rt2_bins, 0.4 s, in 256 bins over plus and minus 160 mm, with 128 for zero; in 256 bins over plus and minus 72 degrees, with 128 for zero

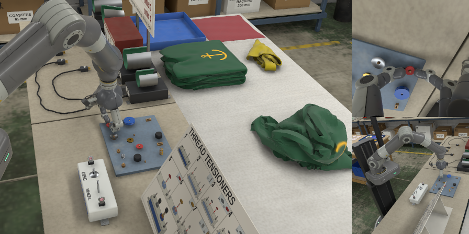R 389 482 892, -2 3 -100, -57 82 3, 18, tips 0 -23 158, 30 124 158, 0 18 160, -30 120 161. Base. Camera 604 -798 1872, 2 81 -59, 100 1 5

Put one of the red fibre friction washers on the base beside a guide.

0 128 128 128 128 128 128 253 128 130 127 128 124 131 128 125 126 128 126 130 128 128 128
